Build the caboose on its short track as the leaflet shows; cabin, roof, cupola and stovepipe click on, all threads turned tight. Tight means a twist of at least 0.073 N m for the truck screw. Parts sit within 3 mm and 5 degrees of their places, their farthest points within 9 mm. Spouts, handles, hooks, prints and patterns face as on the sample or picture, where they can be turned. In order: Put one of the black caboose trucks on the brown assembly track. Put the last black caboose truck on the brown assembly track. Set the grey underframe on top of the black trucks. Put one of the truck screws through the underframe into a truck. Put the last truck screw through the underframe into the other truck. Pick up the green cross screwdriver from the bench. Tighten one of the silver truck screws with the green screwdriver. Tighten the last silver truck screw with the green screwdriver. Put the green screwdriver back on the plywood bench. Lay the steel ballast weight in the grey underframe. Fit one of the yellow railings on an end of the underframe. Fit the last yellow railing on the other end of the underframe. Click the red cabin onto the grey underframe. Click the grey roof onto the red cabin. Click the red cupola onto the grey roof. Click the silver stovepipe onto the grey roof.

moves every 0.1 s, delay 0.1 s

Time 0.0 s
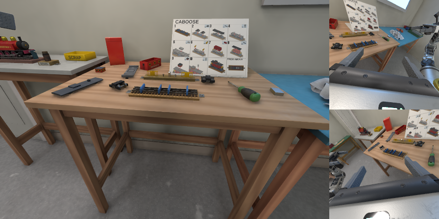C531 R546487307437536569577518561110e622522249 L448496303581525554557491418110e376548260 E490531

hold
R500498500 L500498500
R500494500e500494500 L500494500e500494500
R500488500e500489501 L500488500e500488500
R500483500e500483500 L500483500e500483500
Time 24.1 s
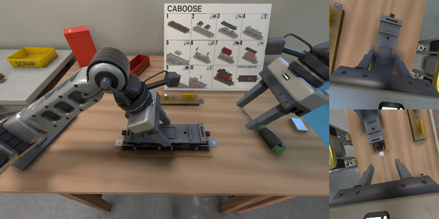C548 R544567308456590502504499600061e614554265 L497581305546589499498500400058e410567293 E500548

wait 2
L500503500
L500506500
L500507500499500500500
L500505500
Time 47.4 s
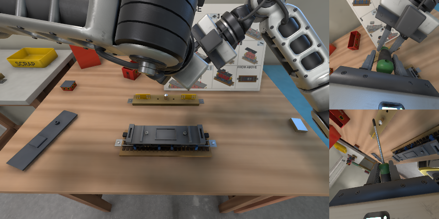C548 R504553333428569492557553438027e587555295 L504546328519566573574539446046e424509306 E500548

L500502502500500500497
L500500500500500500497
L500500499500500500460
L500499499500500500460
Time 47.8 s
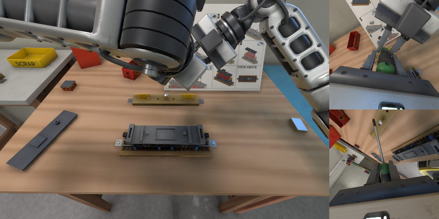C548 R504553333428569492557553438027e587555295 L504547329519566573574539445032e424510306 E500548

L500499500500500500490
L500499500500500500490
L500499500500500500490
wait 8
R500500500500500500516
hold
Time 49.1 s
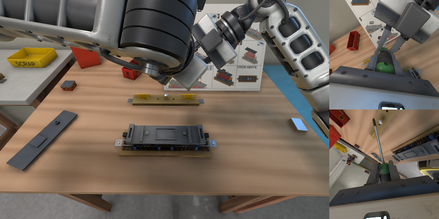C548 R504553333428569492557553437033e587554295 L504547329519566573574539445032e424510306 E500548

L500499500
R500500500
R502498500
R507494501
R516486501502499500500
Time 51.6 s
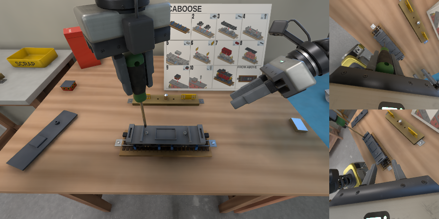C548 R537560313431572501535532588043e610562265 L483542306500600500583500555032e412501300 E500548

R511509489520482500500
R509508491516485500500
R507505494511489500500
R504503497506494500500
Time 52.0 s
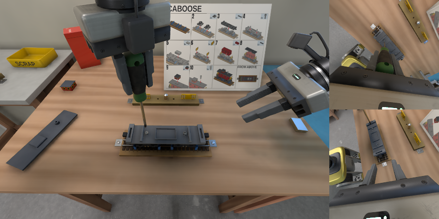C548 R543564309429571503509504600043e613565254 L483542306500600500583500555032e412501300 E500548

hold
hold
hold
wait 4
L500507499500503500500
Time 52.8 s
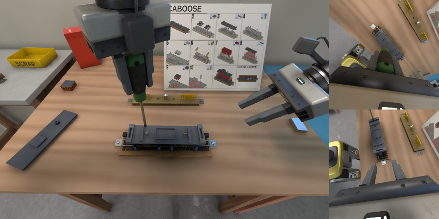C548 R543565308429571504505500600043e613565254 L483542306500600500583500555032e412501300 E500548

L501513497500506499500
L500512497500505499500
L500507499
L500506500
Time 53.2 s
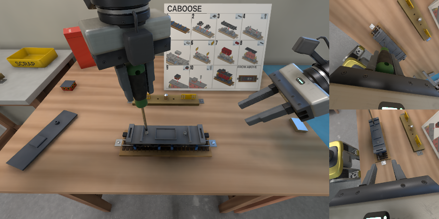C548 R543565308429571504505500600043e613565254 L483546305501600500587499550032e411503300 E500548

L500507500500502500500
L500505500500512500500
L500505500500525500500
L500505500500541500500
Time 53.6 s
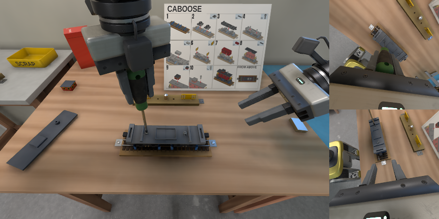C548 R543565308429571504505500600043e613565254 L483548305501600500592499539032e412505301 E500548

L500505500499554500500
L500505500499559500500e502510504
L500504500499560500500e500502501
L500504499500560500500e499504501
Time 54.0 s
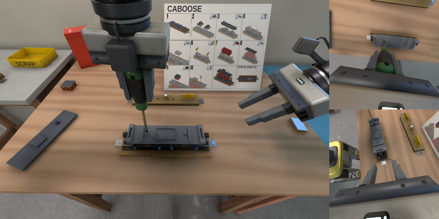C548 R543565308429571504505500600043e613565254 L483548305500600500597500475032e412508302 E500548

L500504499499560500500e499499499
L500504500499561500500e499502500
L499504500499561500500e499502500
L499504500499560500500e500504501
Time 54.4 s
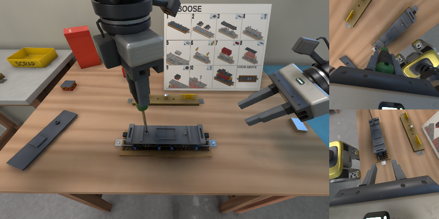C548 R543565308429571504505500600043e613565254 L483548305500600501543501410032e412508302 E500548

L500504500498560500500e500503501
L500504499499561501500e500500500
L500504499499561501500e501503501
L499504499499560501500e500501500
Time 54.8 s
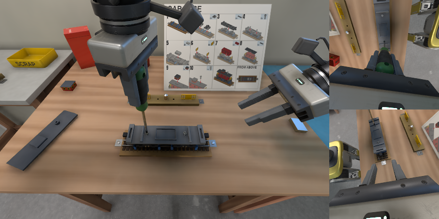C548 R543565308429571504505500600043e613565254 L483548305500600502448502415032e412508302 E500548

L499504500498560501500e500502501
L499504499499560501500e501505502
R500500500 L500504499499560502500e501501501
L500504499499561502500e502502501
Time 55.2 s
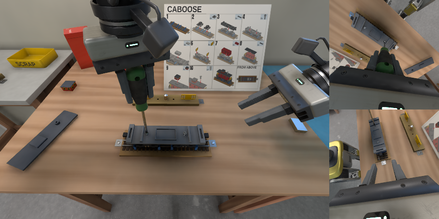C548 R543565308429571504505500600043e613565254 L483549306501600502401501484032e412509302 E500548

L499504499499561502500e501502501
L499504500499560502500e501501501
L499504500500558502500e501504502
L499504500500548502500e502507503
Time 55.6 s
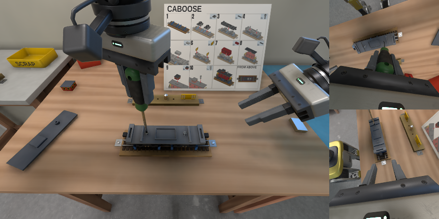C548 R543565308429571504505500600043e613565254 L483548306501600501418500558032e412509302 E500548

L499504500500535501500
L499503500500515501500
L499501500500499501500
L499498500500495501500
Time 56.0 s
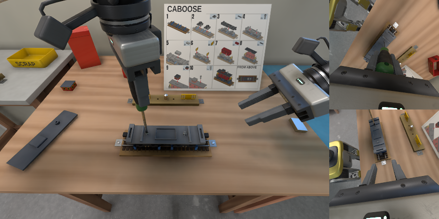C548 R543565308429571504505500600043e613565254 L483548305502600501455500590032e412511303 E500548

L499495500500495501500
L500494500500489501500
L500496500500479500500
L500498500500463500500
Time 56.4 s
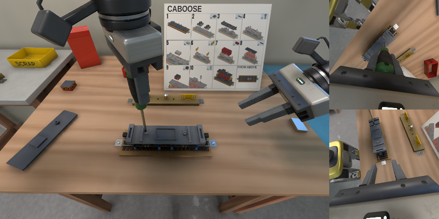C548 R543565308429571504505500600043e613565254 L483547305500600501447499585032e413509303 E500548

L499499500500449500500e497488495
L499499500500443500500
L499499500500441499500
L500499500500441499500e498485493
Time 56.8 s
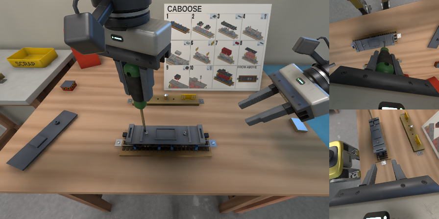C548 R543565308429571504505500600043e613565254 L483546305500600501403499523032e412504301 E500548

L500499499499441500500
L500499500500441500500
L500499500500441500500e499484492
L499499500500441500500
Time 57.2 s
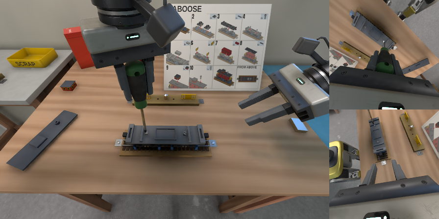C548 R543565308429571504505500600043e613565254 L483546305500600500414500449032e411499299 E500548

L500499499500440500500
L500499499500440500500
L500499499500441500500
L500499499500441500500
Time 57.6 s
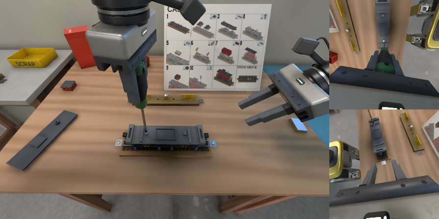C548 R543565308429571504505500600043e613565254 L482546305499600500494500400032e411492294 E500548

L501499499500441500500
L501499500500441500500
L501499500500441500500e503482488
L500499500500441500500
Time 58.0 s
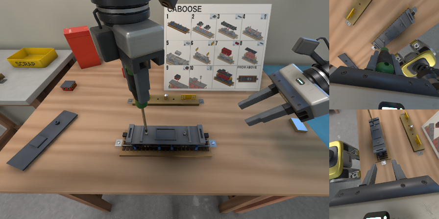C548 R543565308429571504505500600043e613565254 L483546305500600499565500424032e412487292 E500548

L500499500500441500500
L501499500500441500500
L501499500500443500500e508481485
L500498500500453500500
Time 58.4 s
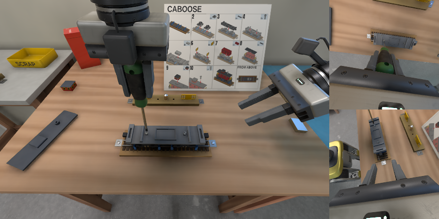C548 R543565308429571504505500600043e613565254 L483545305501600499600499500032e414480286 E500548

L500498500500466500500
L500499501500481500500
L500500501
hold
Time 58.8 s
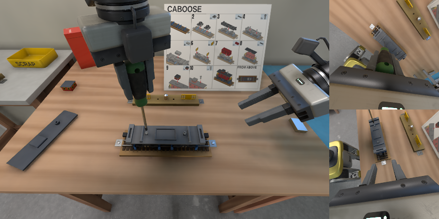C548 R543565308429571504505500600043e613565254 L483545305501600500586499550032e416475282 E500548

hold
L499505500500498500500
L499509500500496500500
L499510500
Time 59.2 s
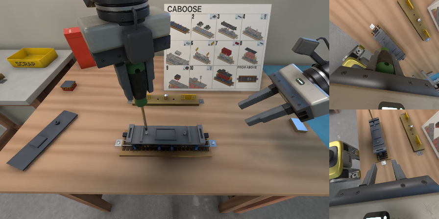C548 R543565308429571504505500600043e613565254 L483546305501600500585499552032e416475282 E500548

L500508500500501500500
L500506499500512500500
L500504499500526501500
L500504500499542500500
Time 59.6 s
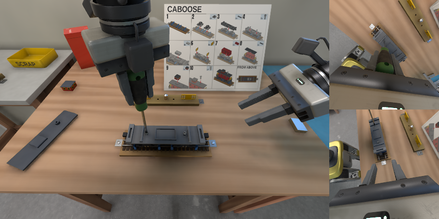C548 R543565308429571504505500600043e613565254 L483549305501600501590499544032e415477284 E500548

L499504500499554500500
L499504500499559500500e493519513
L499504499499561500500e494518512
L499504499499561500500e494519512
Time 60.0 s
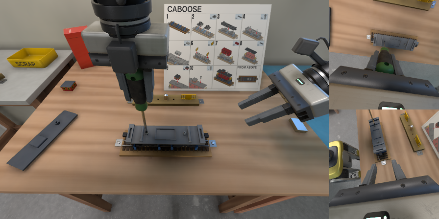C548 R543565308429571504505500600043e613565254 L483548305500600500598500479032e413482288 E500548

L499504499499561500500e495519513
L499504499498561500500e496519512
L499504500498561500500e497519511
L499504499498561500500e497519511
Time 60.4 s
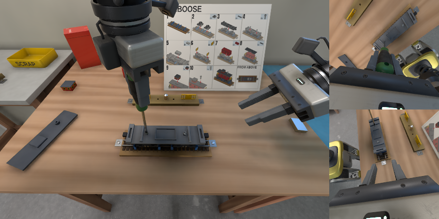C548 R543565308429571504505500600043e613565254 L482548305499600501546501411032e412489293 E500548

L499504499498561500500e498519511
L499504499498562501500e499518510
L499504499498562501500e500518509
L499504499498561501500e500518509
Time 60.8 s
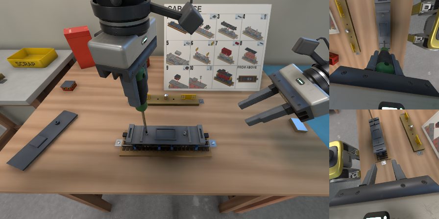C548 R543565308429571504505500600043e613565254 L482548306500600502450501413032e411497297 E500548

L499504499499561501500e500517508
L499504500499561501500e501517508
L499504500498561501500e501516507
L499504500499561502500e502515507
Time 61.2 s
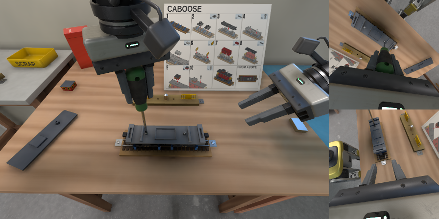C548 R543565308429571504505500600043e613565254 L483548306501600502404501473032e411502300 E500548

L499504499499561502500e504515507
L499504499499561502500e503514506
L499504500499559501500e502514505
L499504500500549501500e502511504
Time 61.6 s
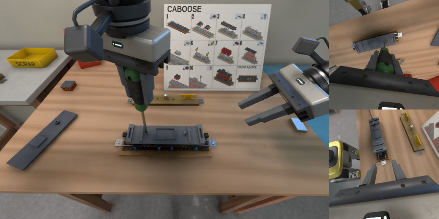C548 R543565308429571504505500600043e613565254 L483548306501600501418500557032e411508302 E500548

L499504500500535501500
L499503500500516501500
L499502500500500501500
L499498500500495501500
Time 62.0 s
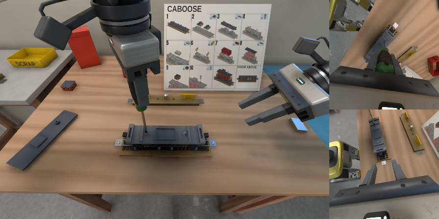C548 R543565308429571504505500600043e613565254 L483548305501600501456500590032e412511303 E500548

L499495500500495501500
L499495500500489501500
L499497500500479500500
L500498500500463500500
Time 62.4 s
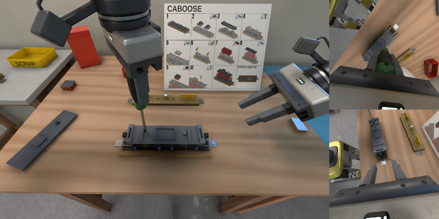C548 R543565308429571504505500600043e613565254 L483547305500600501447499585032e412509303 E500548

L500498501500449500500e498487495
L500499500500443500500
L499499500500441500500
L499499500500441500500e497485493
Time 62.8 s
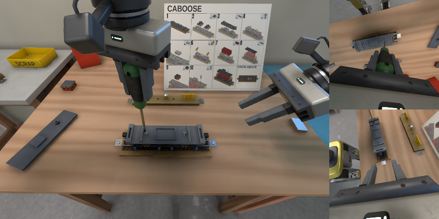C548 R543565308429571504505500600043e613565254 L482547305500600501406499533032e412505301 E500548

L499499500500441499500
L500499499500441499500
L500499499500441500500e499484492
L500499500500441500500
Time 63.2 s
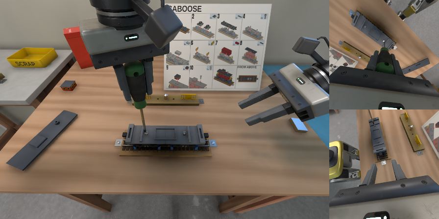C548 R543565308429571504505500600043e613565254 L482546305500600500420500441032e411497297 E500548

L500499499500440500500
L500499499500440500500
L500499499500441500500e502482490
L500499500500441500500
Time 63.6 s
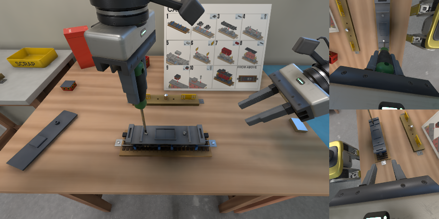C548 R543565308429571504505500600043e613565254 L482546305500600500494500400032e411491294 E500548

L500499500500441500500
L500499500500441500500e504483488
L501499500500441500500
L501498499500441500500
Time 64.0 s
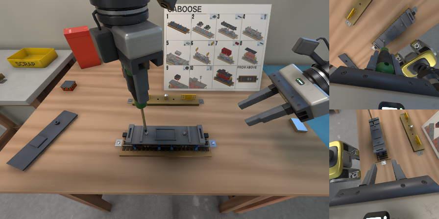C548 R543565308429571504505500600043e613565254 L482546305500600499565500424032e412485290 E500548

L501498500500441500500
L500499500500441500500e508480485
L501499500500443500500
L501499500500453500500
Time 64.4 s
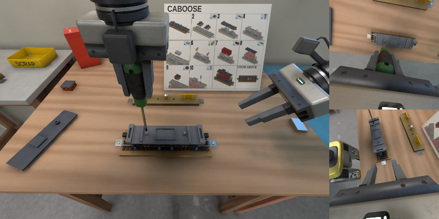C548 R543565308429571503505500600043e613565254 L483545305501600499599499511032e415476283 E500548

L500499500500466501500
L499499500500481501500
L500500500
L500500500
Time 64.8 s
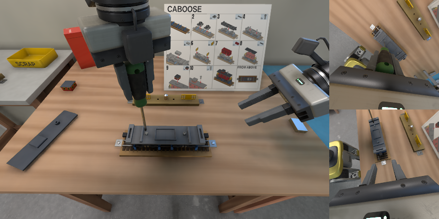C548 R543565308429571504505500600043e613565254 L483545305500600500586500551032e417473281 E500548

hold
L500500500500500499500
L500504500500498499500
L500509500500497500500
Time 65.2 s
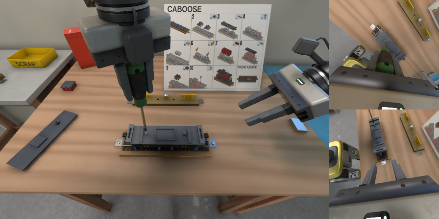C548 R543565308429571504505500600043e613565254 L483545305501600500586500551032e417473281 E500548

L500510500500498500500
L500508500500501500500
L500505500500512500500
L500504500500525500500
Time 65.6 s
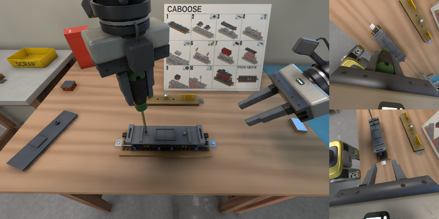C548 R543565308429571504505500600043e613565254 L483549305501600500585500553032e417474282 E500548

L500504500500541500500
L499504500500554500500e492517513
L499504500499560499500e492518513
L499504500499561499500
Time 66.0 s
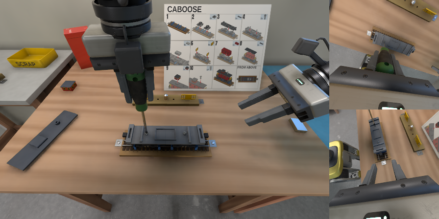C548 R543565308429571504505500600043e613565254 L483549305500600500600500501032e415479286 E500548

L499504500499561500500
L499504500499561500500
L499504500499561500500e495519512
L499504499499561500500e496517510
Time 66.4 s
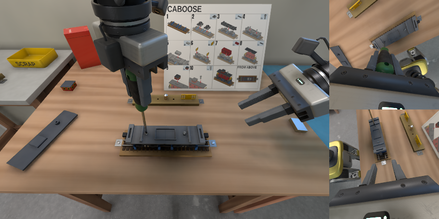C548 R543565308429571504505500600043e613565254 L482549305500600500564500423032e412486291 E500548

L499504499499561500500e497517510
L499504500499561500500e498518510
L499504500499561500500e498518510
L499504500499561501500e499518510
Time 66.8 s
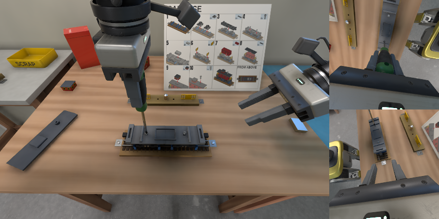C548 R543565308429571504505500600043e613565254 L482549305500600501481501402032e411493295 E500548

L499504500499561501500e500517509
L499504500499561501500e501517508
L499504500499562501500e501517508
L499504500499562501500e502516508
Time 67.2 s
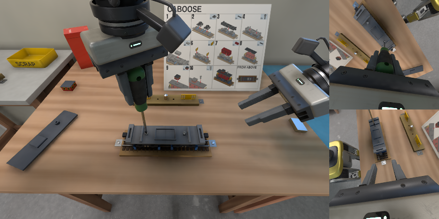C548 R543565308429571504505500600043e613565254 L482549306501600501407501462032e410501299 E500548

L500504500499561502500e504515508
L500504499500561502500e503515507
L499504499500561501500e502515506
L499504500500559501500e503515506
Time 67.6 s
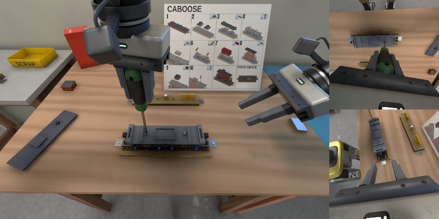C548 R543565308429571504505500600043e613565254 L483549306501600501408500538032e411505301 E500548

L499504500500549501500e502513505
L499504500500535501500e502508503
L499503500500515501500
L499501500500500501500
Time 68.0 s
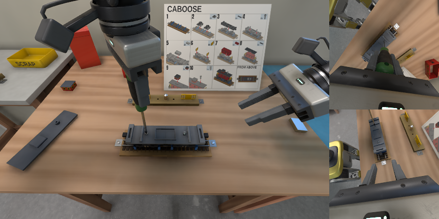C548 R543565308429571504505500600043e613565254 L483549305502600501456500590032e412510303 E500548

L499498501500495501500
L499495500500495501500
L499494500500489501500
L500496500500479501500
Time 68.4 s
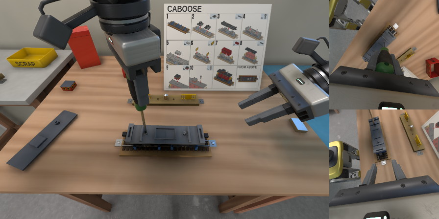C548 R543565308429571504505500600043e613565254 L483548305501600500451500587032e412509302 E500548

L500499500500463500500
L500499500500450500500e497488495
L499499500500443500500
L499499500500441499500
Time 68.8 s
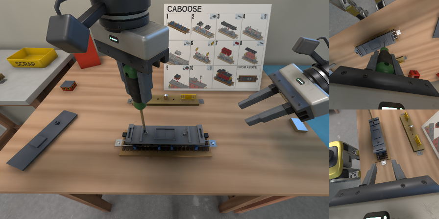C548 R543565308429571504505500600043e613565254 L482547305500600501415499553032e412505301 E500548

L499499500500440499500e497485492
L499499500500441500500
L500498499500441500500
L500499499500441500500e500484492
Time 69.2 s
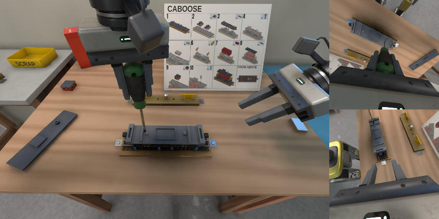C548 R543565308429571504505500600043e613565254 L482547305500600500405500469032e411499298 E500548

L500499499500441500500
L500499499500441500500
L501499499500441500500e501484490
L501499500500441500500
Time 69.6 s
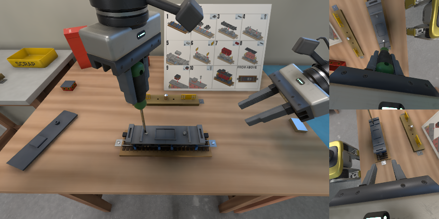C548 R543565308429571504505500600043e613565254 L482546305499600500472500404032e411491294 E500548

L501499500500440499500
L500499500500440499500e502482488
L500499499500441500500
L501498499500441500500
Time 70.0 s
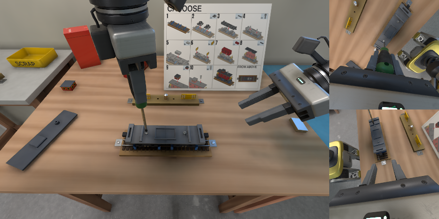C548 R543565308429571503505500600043e613565254 L482546305500600499547499412032e412486290 E500548

L501499500500441500500
L500499500500441500500e508481486
L500499500500441500500
L501499500500443500500
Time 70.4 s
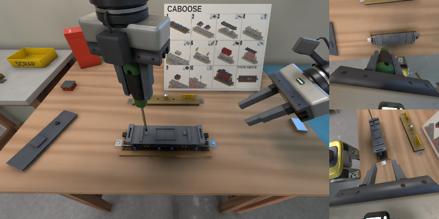C548 R543565308429571503505500600043e613565254 L483546305501600500598499479032e414479285 E500548

L501499501499453500500e509486486
L500499501499466500500
L500499500500482500500
L500499500500494500500
